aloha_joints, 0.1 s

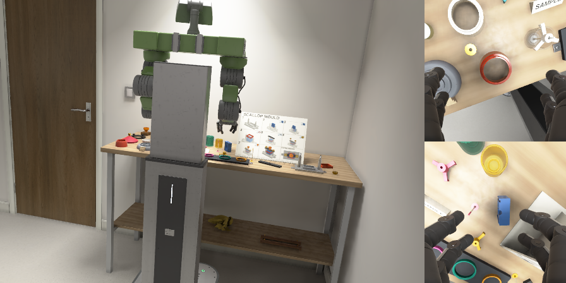R joints -7 -12 72 57 58 -144 119, 521 -139 139, 10 3 -99, 58 -81 4, 72, tips 18 -48 147, 18 40 147, -18 40 147, -18 -39 147. L joints 3 -63 93 88 74 -156 135, 344 183 160, 5 -11 -99, -38 -92 9, 126, tips 18 74 147, 18 -74 147, -18 -74 147, -18 74 147. Torso joints 813. Base. Camera -1564 -412 544, 96 17 -22, 19 -98 8
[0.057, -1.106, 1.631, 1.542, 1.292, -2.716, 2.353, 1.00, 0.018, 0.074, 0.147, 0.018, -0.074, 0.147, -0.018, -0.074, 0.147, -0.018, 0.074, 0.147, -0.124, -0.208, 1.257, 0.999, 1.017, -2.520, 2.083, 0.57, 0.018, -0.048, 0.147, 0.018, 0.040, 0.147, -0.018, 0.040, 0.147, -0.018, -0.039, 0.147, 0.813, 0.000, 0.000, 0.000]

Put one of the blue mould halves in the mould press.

[0.058, -1.110, 1.632, 1.544, 1.294, -2.717, 2.353, 1.00, 0.018, 0.074, 0.147, 0.018, -0.074, 0.147, -0.018, -0.074, 0.147, -0.018, 0.074, 0.147, -0.117, -0.074, 1.233, 0.830, 1.040, -2.568, 2.099, 0.42, 0.018, -0.039, 0.147, 0.018, 0.028, 0.147, -0.018, 0.028, 0.147, -0.018, -0.028, 0.147, 0.813, 0.000, 0.000, 0.000]
